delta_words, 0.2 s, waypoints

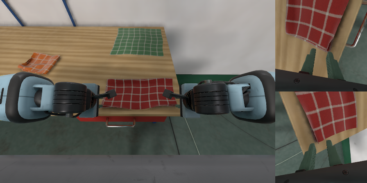R 173 419 241, -1 88 47, 1 -47 88, 25. L -162 423 243, 1 89 46, 0 46 -89, 25. Base. Head 0 55. Camera 1274, 0 82 57, 100 0 0

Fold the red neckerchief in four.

R right 9 up 9 away 4 tipnear 3 L right 5 up 11 away 5 tipnear 2 ccw 4 tipright 1 open 21
